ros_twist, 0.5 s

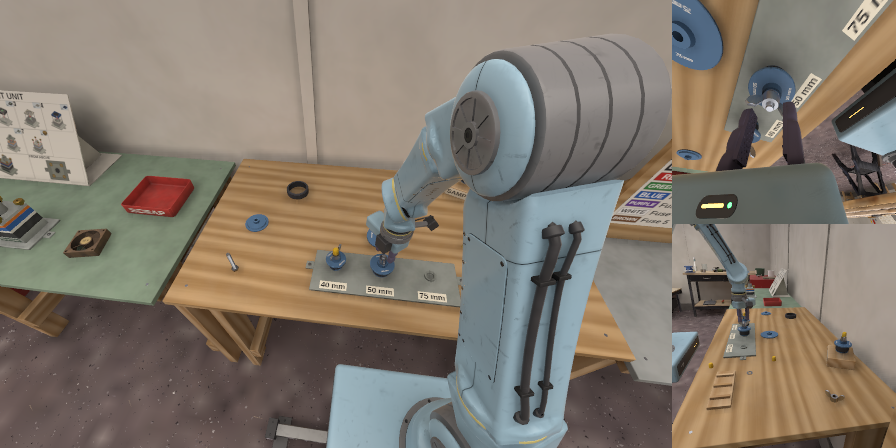R 409 112 96, -1 0 -100, -76 -65 1, 32. Base. Camera 17 193 653, 65 8 -76, 12 -99 0

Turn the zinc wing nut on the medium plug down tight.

twist: {linear: {x: 0.001, y: 0.001, z: -0.016}, angular: {x: 0.00, y: 0.00, z: 0.01}}
gripper: {position: 0.032}
cmd_vel: {linear: {x: 0.000, y: 0.000}, angular: {z: 0.000}}
